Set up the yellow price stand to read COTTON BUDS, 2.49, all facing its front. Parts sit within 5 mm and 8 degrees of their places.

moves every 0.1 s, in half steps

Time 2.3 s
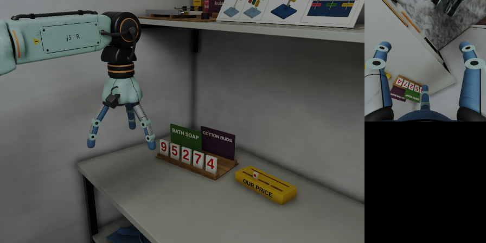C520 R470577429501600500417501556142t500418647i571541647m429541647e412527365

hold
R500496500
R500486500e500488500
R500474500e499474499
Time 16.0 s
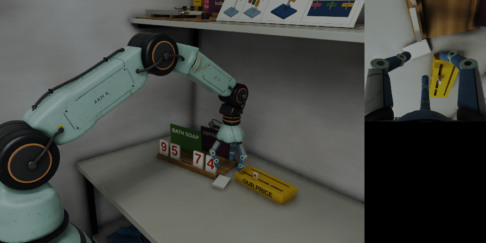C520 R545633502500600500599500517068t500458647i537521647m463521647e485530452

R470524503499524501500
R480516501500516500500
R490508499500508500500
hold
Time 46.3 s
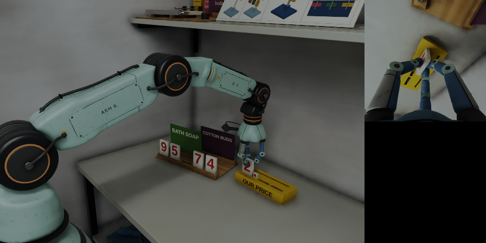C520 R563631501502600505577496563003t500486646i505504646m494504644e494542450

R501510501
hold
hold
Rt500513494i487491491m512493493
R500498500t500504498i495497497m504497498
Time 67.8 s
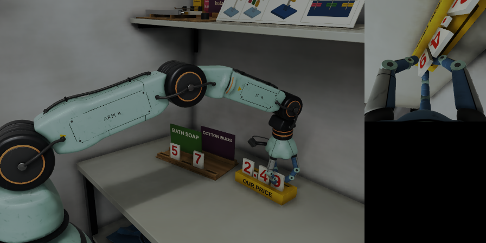C520 R583632477506600507577490562033t500475646i521512646m479512646e503545437

hold
hold
R500484500
R500466500
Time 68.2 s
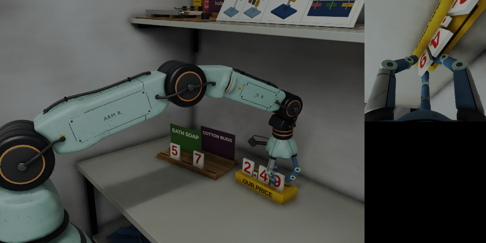C520 R583631477506600507577490562036t500474647i523513647m477513647e502544437

R499448501
R495438506
R485430522
R475430539500498500500
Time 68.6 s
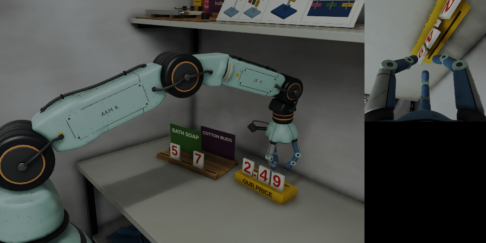C520 R581618479507599508577490562036t500474647i523513647m477513647e500538437

R463440561501496499500
R452460576503494497500
R446478586504492496500
R442490590504490496500
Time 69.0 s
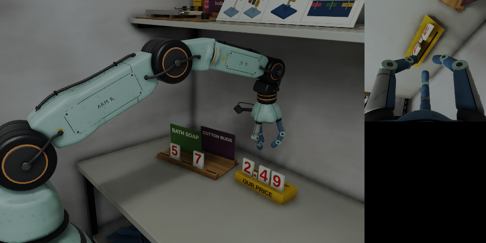C520 R571608495509599510574487566036t500474647i523513647m477513647e493532443

R442498590504490496500
R442502593505490494500
R442504593505490494500
R443506589504492496500
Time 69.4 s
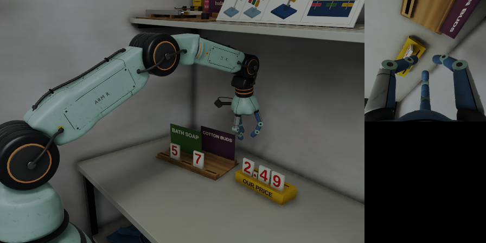C520 R559608515512598514568482571036t500474647i523513647m477513647e485530452

R442506593504492496500
R442508593505490494500
R443508589504492496500
R447506582503494497500
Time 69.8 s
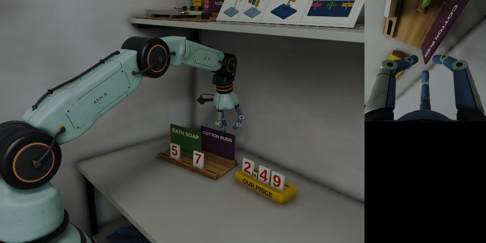C520 R546610536515597517563477574036t500474647i523513647m477513647e479534461

R462506563503496497500
R474504544
R487502520
R496500507
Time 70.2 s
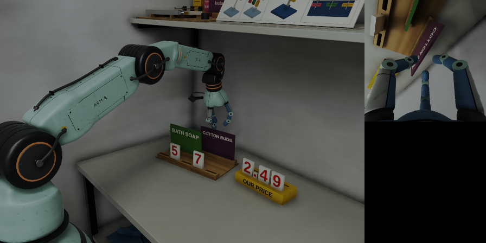C520 R540611546516597518561476575036t500474647i523513647m477513647e476539466

hold
hold
R501514501501498501500
R504526504
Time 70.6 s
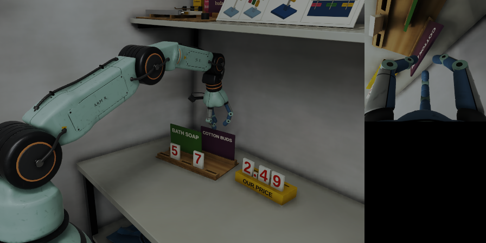C520 R540612546515597519561476575036t500474647i523513647m477513647e476540466

R506536505
R506538505
R503536506
R503528503t500506500i496498500m505497500
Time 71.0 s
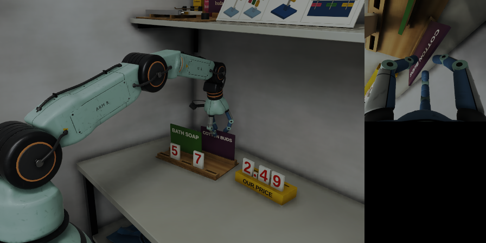C520 R541620547515597519561476575036t500474647i523513647m477513647e478545468

R501520501
R500510500t500506500i495498500m505497500
R496506496499500501500t500506500i495497500m505497500
R493502490497500503500t500506500i496497500m505497500
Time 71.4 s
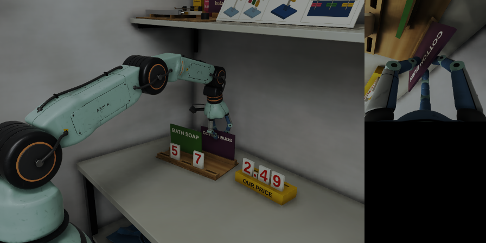C520 R540623547514597519561476576023t500482647i518510647m483510647e478546468

Rt500506500i495497500m505497500
Rt500506500i495497500m505497500
R500502500t500506500i495497500m505497500
Rt500506500i495497500m505497500
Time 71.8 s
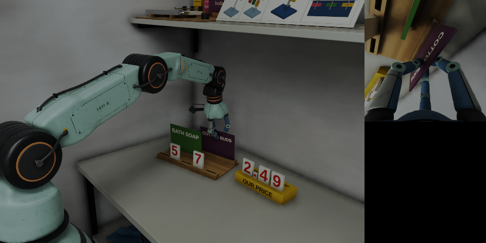C520 R540623546514597518561477576011t500488647i513507647m488507648e478545468

Rt500500499i495497499m506496499
Ri494496499m507495499
Ri494496499
Ri494496499
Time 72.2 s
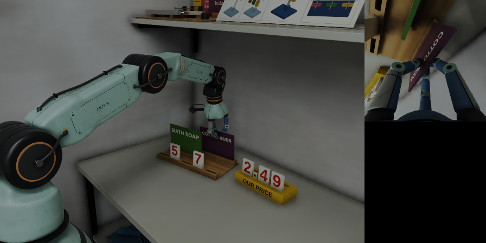C520 R540623546514597518561477576005t500487647i508505648m493505648e478545468

Rt500505498i495497497m506496496
Rt500511495i488493492m513491491
Rt500517491i482489486m520488485
Rt500518490i481488485m521487483
R500496500m521487484
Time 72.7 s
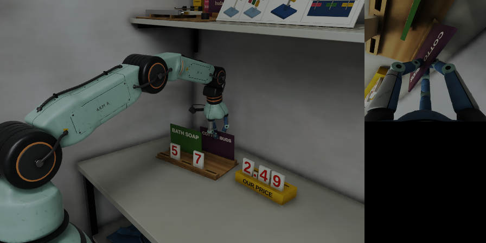C520 R540623546514597518561478576001t500489646i506504646m495504647e478546468

R500484500
R500470500
R500456497
R503448494
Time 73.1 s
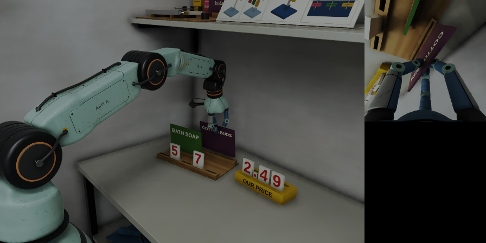C520 R540616546514597518561477576001t500489646i506504646m495504647e477543467

R508440483
R517442467
R534454448499504501500
R552474434499506501500
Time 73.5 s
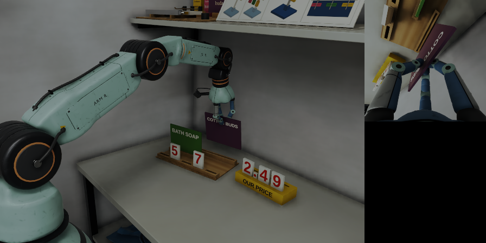C520 R546605537514598517563478575001t500489646i506504646m495504647e478535463

R566490428497508503500
R569500425496510502500
R570508423496510502500
R570504423497510503500
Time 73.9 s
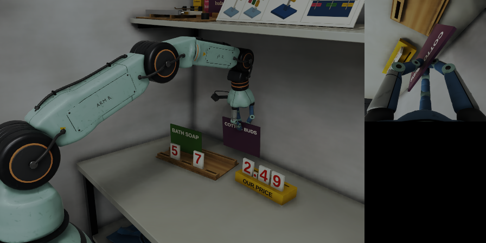C520 R561605520513598514568481571001t500489646i506504646m495504647e486535455

R567500418497512503500
R563496417496512502500
R557486417496510502500
R550482419497510500500
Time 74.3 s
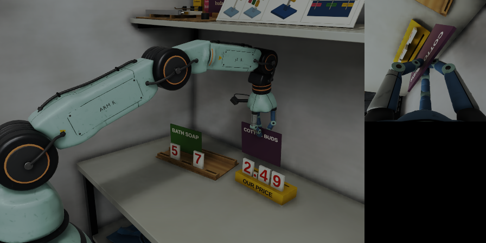C520 R574603502512599511574484565001t500489646i506504646m495504647e493538448

R537490433499508501500
R525502452499506501500
R514512475
R504514493
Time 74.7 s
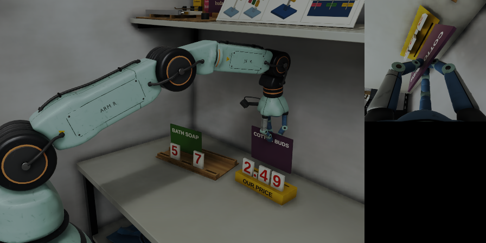C520 R579604493512599510577484562001t500489646i506504646m495504647e496537443

R499510501
R499502501
hold
hold
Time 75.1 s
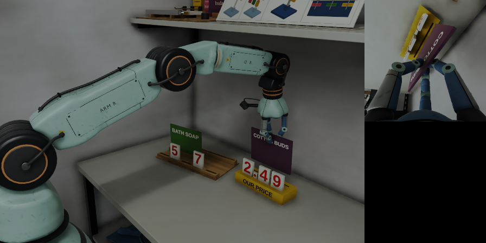C520 R579605493512599510577484562001t500489646i506504646m495504647e496537443

R500514500500502500500
R499528499
R499540499501500499500
R500540500
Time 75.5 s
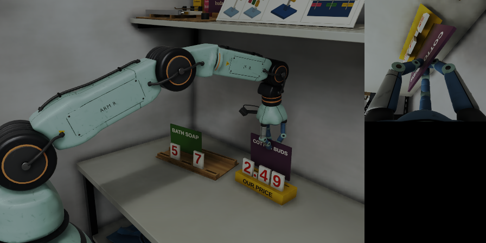C520 R579611493513599510577484562001t500489646i506504646m495504647e496537443

R500532500
R500522500
R500516500
R501514501
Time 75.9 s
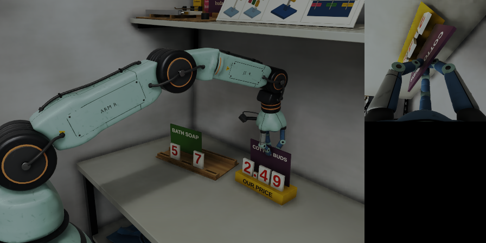C520 R579616493513599510577483562001t500489646i506504646m495504647e497538443

R503510503501502499500
R507506504503502497500
R509506505501500496500
R506508505501500496500
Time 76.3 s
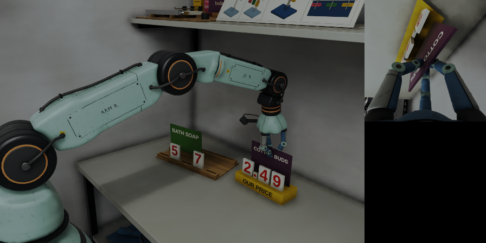C520 R580618494515598511577481561001t500489646i506504646m495504647e497540443

R503512503
R501514501
R501510501
hold
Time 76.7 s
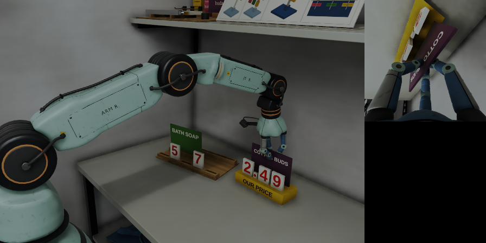C520 R581620494516598512577481561001t500489646i506504646m495504647e497540444

R500500500
hold
Rt500513494i486491490m516490489
Rt500504498i495497497m506496497
R500498500t500499500i501500500m499500500
R500496500t500497500i502501500m497501500
R500494500t500495499i504502499m496502499
